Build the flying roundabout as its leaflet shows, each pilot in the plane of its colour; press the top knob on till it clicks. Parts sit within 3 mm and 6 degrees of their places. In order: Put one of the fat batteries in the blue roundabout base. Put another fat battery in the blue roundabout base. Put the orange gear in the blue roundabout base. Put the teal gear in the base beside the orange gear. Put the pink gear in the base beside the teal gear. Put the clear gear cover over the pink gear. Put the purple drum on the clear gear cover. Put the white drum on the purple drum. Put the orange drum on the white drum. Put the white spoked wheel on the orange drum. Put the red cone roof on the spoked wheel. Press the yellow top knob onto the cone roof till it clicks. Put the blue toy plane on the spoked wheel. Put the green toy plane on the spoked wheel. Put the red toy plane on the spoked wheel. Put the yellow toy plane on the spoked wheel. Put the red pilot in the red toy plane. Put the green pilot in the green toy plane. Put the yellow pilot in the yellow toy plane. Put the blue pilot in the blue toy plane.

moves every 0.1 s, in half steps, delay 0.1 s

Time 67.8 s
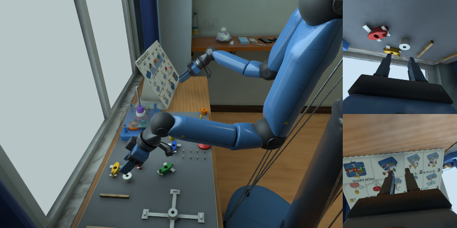C534 R507638543425566502498500400030e612605490 L454643380439579506491500400046e569608377

L500502498
hold
hold
L502512500
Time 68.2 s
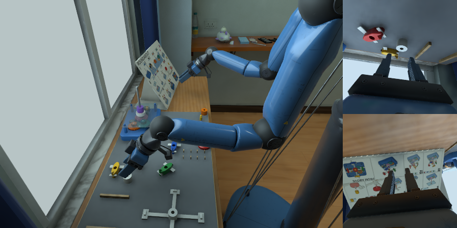C534 R507638543425566502498500400030e612605490 L454645379439579506491500400046e569608377

L502526500
L502536500
L502538500
L502534500
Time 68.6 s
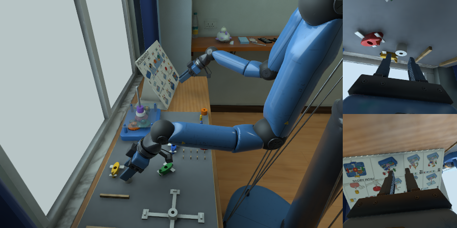C534 R507638543425566502498500400030e612605490 L454650379439579506491500400046e570608377

L502526498500500500460
L500514498500500500460
L500506500500500500460
hold
